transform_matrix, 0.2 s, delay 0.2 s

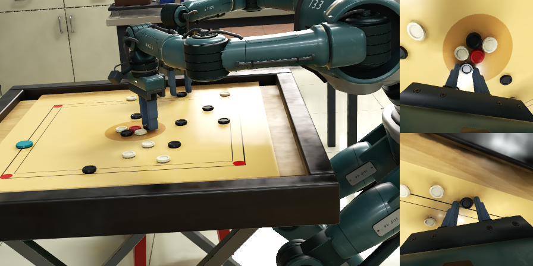R 451 -278 17, 0 0 -100, -87 -50 0, 36. L 514 -7 18, 0 0 -100, 50 -87 0, 30. Base. Camera 330 1510 527, 4 -94 -34, -100 -2 -7
right matrix: 0.499 -0.867 0.003 0.451 -0.867 -0.499 0.002 -0.278 0.000 -0.004 -1.000 0.017; gripper: 0.036
left matrix: 0.868 0.497 0.001 0.514 0.497 -0.868 -0.003 -0.007 -0.001 0.003 -1.000 0.018; gripper: 0.030
base: 0.000 0.000 0.000

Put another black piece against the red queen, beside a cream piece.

right matrix: 0.499 -0.867 0.004 0.451 -0.867 -0.499 0.001 -0.278 0.001 -0.004 -1.000 0.014; gripper: 0.035
left matrix: 0.868 0.497 0.000 0.517 0.497 -0.868 -0.002 -0.005 -0.001 0.002 -1.000 0.014; gripper: 0.029
